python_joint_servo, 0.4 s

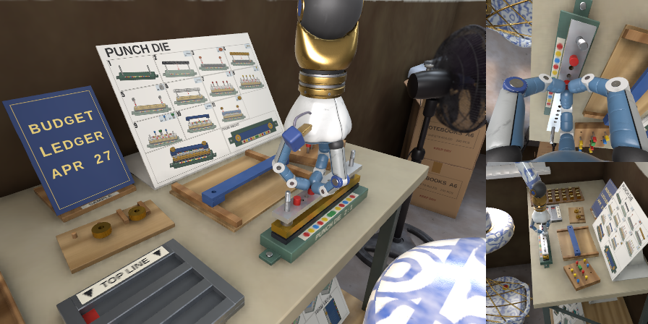R joints -33 25 -48 133 33 35 -26, 383 -56 875, 0 0 -100, 97 -25 0, 5, tips 0 -11 132, 9 5 132, -9 5 132. Torso joints 519. Base. Camera 158 301 1126, 65 -61 -44, -69 -72 -2
arm.servo_j([-0.569, 0.429, -0.835, 2.318, 0.575, 0.604, -0.453])
arm.gripper.move(0.005)
arm.move_thumb(0.000, -0.011, 0.132)
arm.move_index(0.009, 0.005, 0.132)
arm.move_middle(-0.009, 0.005, 0.132)
torso.move(0.519)
base.move(0.000, 0.000, 0.000)

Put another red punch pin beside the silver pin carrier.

arm.servo_j([-0.568, 0.423, -0.832, 2.325, 0.579, 0.591, -0.458])
arm.gripper.move(0.007)
arm.move_thumb(0.000, -0.012, 0.132)
arm.move_index(0.010, 0.006, 0.132)
arm.move_middle(-0.010, 0.005, 0.132)
